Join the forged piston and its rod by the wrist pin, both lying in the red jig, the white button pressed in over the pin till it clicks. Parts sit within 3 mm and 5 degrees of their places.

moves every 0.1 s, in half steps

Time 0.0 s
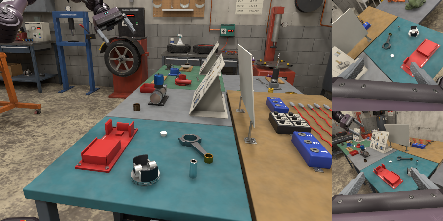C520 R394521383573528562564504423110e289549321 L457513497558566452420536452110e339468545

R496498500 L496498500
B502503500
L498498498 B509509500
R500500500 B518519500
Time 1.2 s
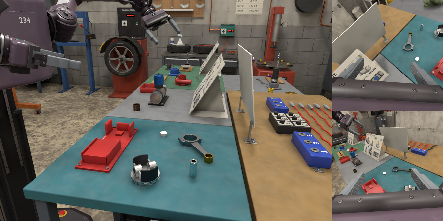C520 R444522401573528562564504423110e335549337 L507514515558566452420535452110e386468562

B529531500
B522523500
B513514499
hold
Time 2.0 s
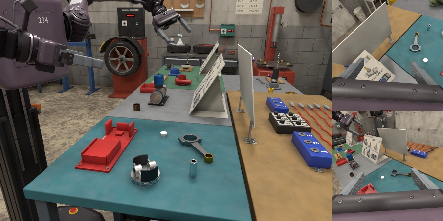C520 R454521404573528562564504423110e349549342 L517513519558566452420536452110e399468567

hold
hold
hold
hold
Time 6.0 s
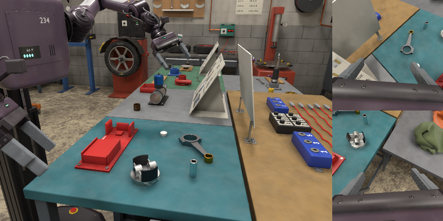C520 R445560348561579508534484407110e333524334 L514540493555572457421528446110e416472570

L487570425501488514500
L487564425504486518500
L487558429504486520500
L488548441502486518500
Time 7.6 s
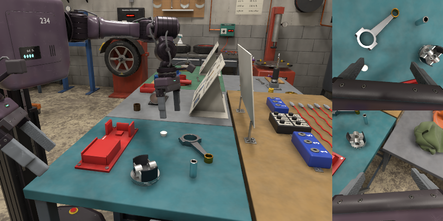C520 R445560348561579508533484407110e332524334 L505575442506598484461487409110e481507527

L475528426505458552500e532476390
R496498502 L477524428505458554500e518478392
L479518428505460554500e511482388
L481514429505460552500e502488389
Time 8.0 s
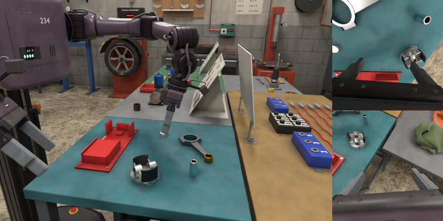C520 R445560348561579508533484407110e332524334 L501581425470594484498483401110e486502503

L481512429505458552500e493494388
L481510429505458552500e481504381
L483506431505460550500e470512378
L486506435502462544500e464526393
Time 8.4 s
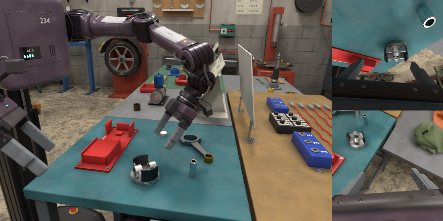C520 R445560348561579508534484407110e332524334 L497583409443578475534494406110e482502478

L487514449501472532500e469534425
L485528467500482522500e478538456
L489528485499492512500e488530477
L492520499e493520487
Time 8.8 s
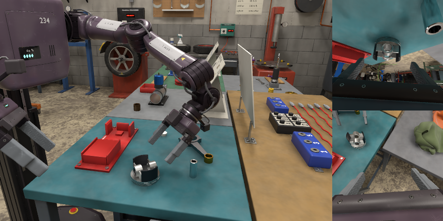C520 R445560348561579508534484407110e332524334 L495588402435569468544500410110e478509468

L494510503e495510494
hold
hold
hold
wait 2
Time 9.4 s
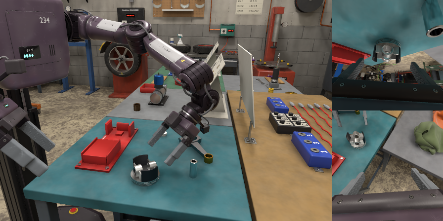C520 R445560348561579509534484407110e332524334 L495589402435569468544500410110e478510467

L495496507
L495496509
hold
hold
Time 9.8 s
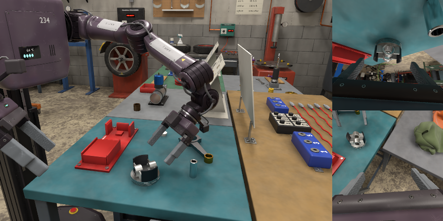C520 R445560348561579509534484407110e332524334 L495589403435569468544500410110e478510468

L494498503500500500497
L490506501
L484516498500500500495
L475532494
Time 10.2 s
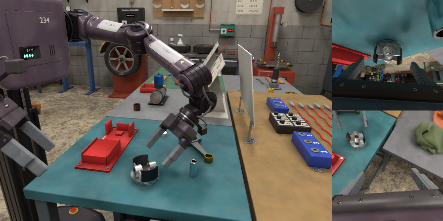C520 R445560348561579509534484407110e332524334 L493592402435569468544500410105e478511468

L471544491
L473548493500500500496
L482544496500500498495
L488532499
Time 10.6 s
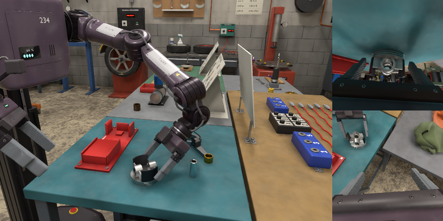C520 R445560348561579509534484407110e332524334 L488602400435570468544500410100e476517466

L490518501
L494508503
hold
hold
hold
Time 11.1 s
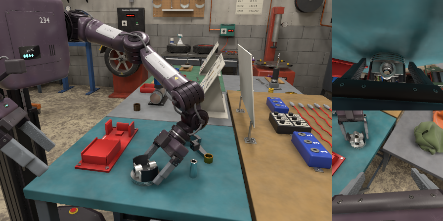C520 R445560348561579509534484407110e332524334 L488604399436570468544500410100e475519466

L498496504500498500496
L500496504500498500469
L501496506500500500500
hold
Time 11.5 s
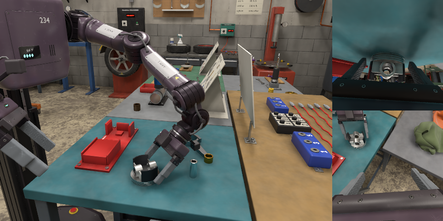C520 R445560348561579509534484407110e332524334 L488604400436570468545500411096e475519466

hold
hold
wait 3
L496488502
L494476505504498498500
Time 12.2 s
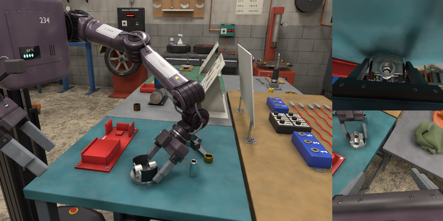C520 R445560348561579509534484407110e332524334 L488603399436570468545500410085e475518466

L489456515511494493500
L483440528519490488500e539462575
L476440542526486481500e537464593
L467450553532482475500e528464586
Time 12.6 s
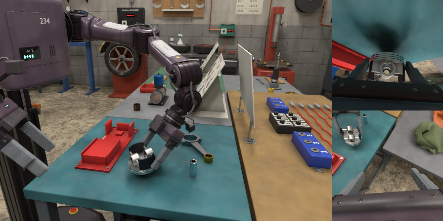C520 R445560348561579509534484407110e332525334 L486593404446580475552508415085e483512482

L463458556534480473500e518452561
L461462556536480473500e507438533
L461466558538480474500e501430508
L462468560540478474500e495434490
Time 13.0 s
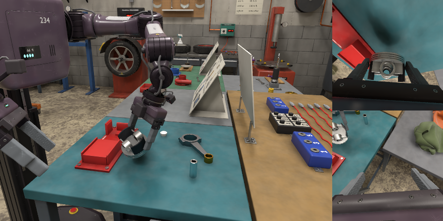C520 R445560348561579509534484407110e332525335 L478586417468595492567517428085e485499492

L462468562538478472500e488430475
L462470564538480472500e483428465
L464470564538478472500e476430454
L462472564540478472500e468432443
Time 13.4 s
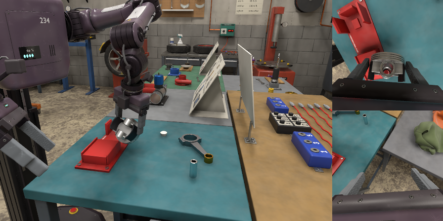C520 R445560348561579509534484407110e332525334 L470579430489598517582518446085e482483487

L460474564540478472500e462438435
L460474562538478472500e453442430
L460476564538478472500e447452427
L458476566540480472500e443460425
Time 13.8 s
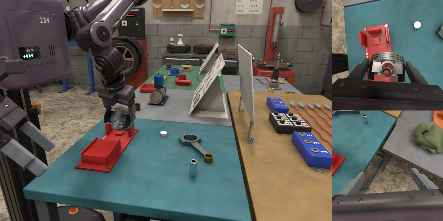C520 R445560348561579509534484407110e332525334 L461574443505590544593512465085e472470472

L458480562538480474500e438472423
L463488556532480477500e439482429
L472510541524486482500e452498440
L481528528515492489500e465514449
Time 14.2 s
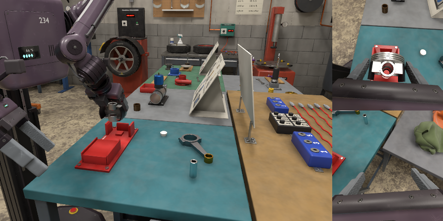C520 R445560348561579509534484407110e333524334 L454573455512574566598501480085e461466458

L489530515508496495500e481518466
L497520506
L498510502
hold
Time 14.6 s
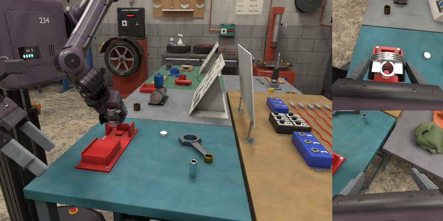C520 R445560348561579509534484407110e333524334 L453578457513572568598500482085e459469454

hold
hold
hold
L500498502
L502498500
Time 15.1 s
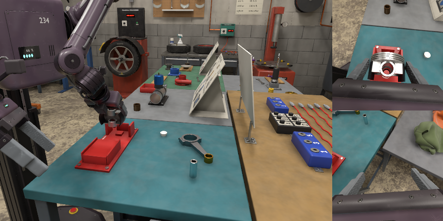C520 R445560348561579509534484407110e332524334 L453578456513572568598500482085e459469454

hold
L498498502
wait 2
L501500512
L502504522
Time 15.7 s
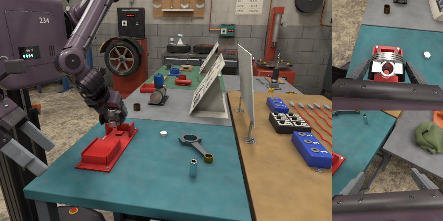C520 R445560348561579509534484407110e332524334 L453579457513572568598500482085e459469454

L505510536
L507514548502500500500
L507516552
L507520548
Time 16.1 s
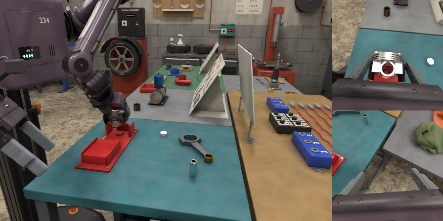C520 R445560348561579509534484407110e333524334 L454581465512572569598500482085e463471458

L505526534
L502530520
L501526508
L498520504e497514488
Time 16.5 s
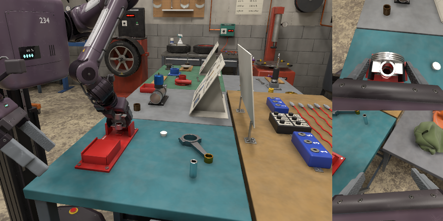C520 R445560348561579509534484407110e332524334 L455588471512571569598500482085e466476458

L498514502
L498510502
hold
hold
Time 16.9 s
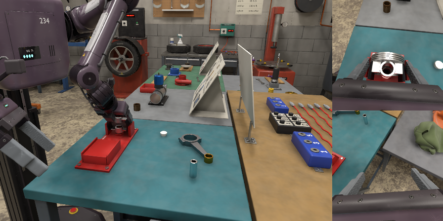C520 R445560348561579509534484407110e333525334 L455591471513571569598500482085e466477456

hold
L498500502500500500510
hold
hold
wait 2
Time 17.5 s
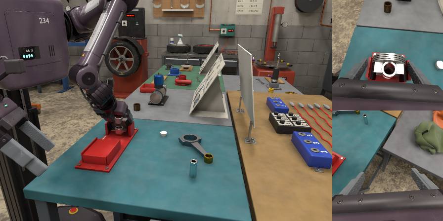C520 R445560348561579509534484407110e333525334 L454591471512571569598501482094e466478456

L506498501
hold
hold
hold
L506496501
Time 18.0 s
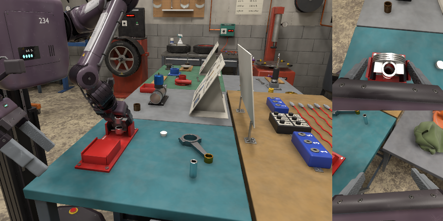C520 R445560348561579509534484407110e333524334 L454591471512571569598501482094e466477457

L506494501
L502494502
L498494502
hold
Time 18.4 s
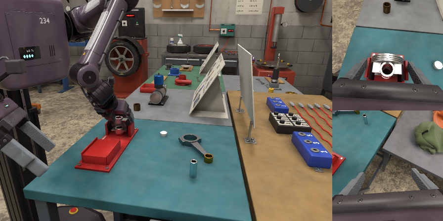C520 R445560348561579509534484407110e333525334 L455590471512571569598500482095e466476457

hold
hold
hold
L500488502500502500500
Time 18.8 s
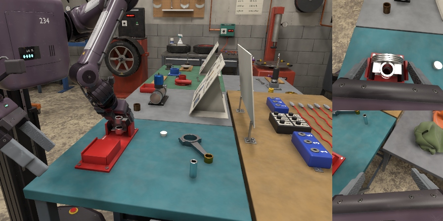C520 R445560348561579509534484407110e333525334 L455590471513571569598500482095e466476457

L500474500498506502500
L505450493498516504500
L517434488499528506491
L539440484499544510500e465436511
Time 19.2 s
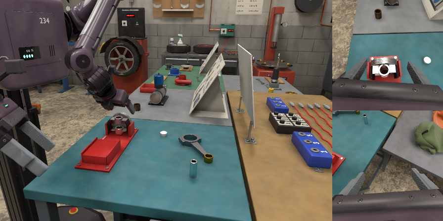C520 R445560348561579509534484407110e333525334 L458578468521573565594504465095e463467460

L558456480499558512483
L568478479499566514500
L573494483499566514477
L575502483497566514500
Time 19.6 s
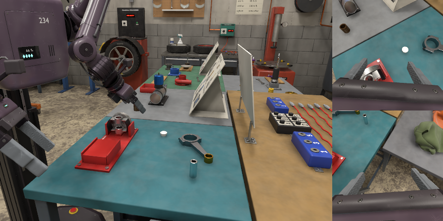C520 R445560348561579509534484407110e333524334 L472574464539576552570512429095e458457464

L573504481497566514472e518486542
L570506479497568514500e540500562
L568510479497568514491e558514587
L569512481497566514500e567526608
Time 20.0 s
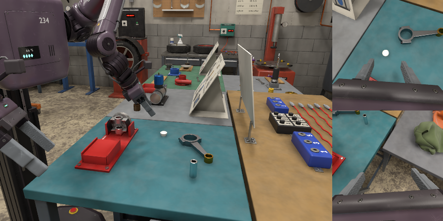C520 R445560348561579509534484407110e333524334 L490576458551583524518516403063e465456478

L568512479497566514497e562538627
L568514479497568514500e553550640
L564516480497568514500e540562645
L565518482497566514500e525572636
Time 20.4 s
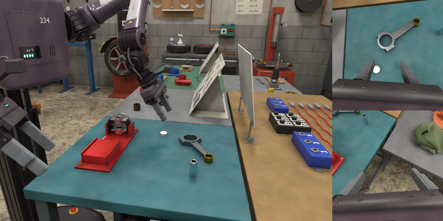C520 R445560348561579509534484407110e332525334 L505580453546589497467514407060e476466507

L565520482497566514496e513578619
L562520480497568514500e507578592
L563522482497566514500e506572562
L561522484497564514500e507564533
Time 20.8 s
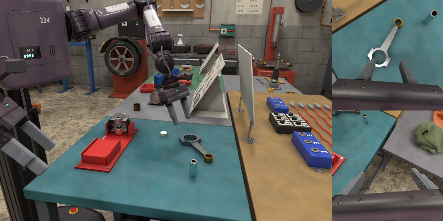C520 R445559348561579508534484407110e332525334 L519584449529593477425507435056e478482527

L555522485497560512500e511554507
L545522488497548510500e513544489
L533520489497536508500e514536479
L517518492498522504500
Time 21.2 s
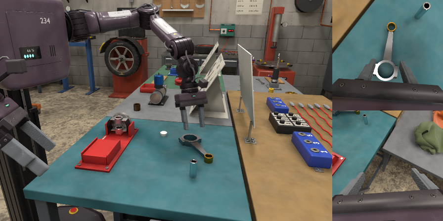C520 R445560348561579508534484407110e332525334 L528589446513594468407500463056e481492526

L506516495
L500510500
L498502502500500500500
hold
hold
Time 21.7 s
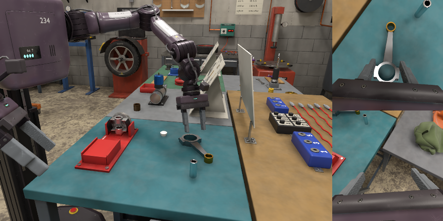C520 R445560348561579508534484407110e332525334 L529591446512594468406500465056e482493524

L500508498
L499520494500500500495
L501534490
L501544486500502498490
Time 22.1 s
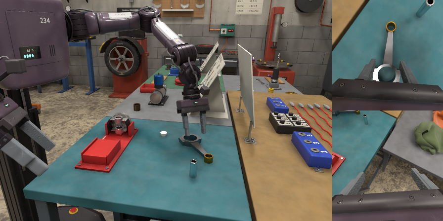C520 R445560348561579508534484407110e332525334 L529596444512594468406500465056e483496522

L501548490
L499544494
L500530498
L500516500
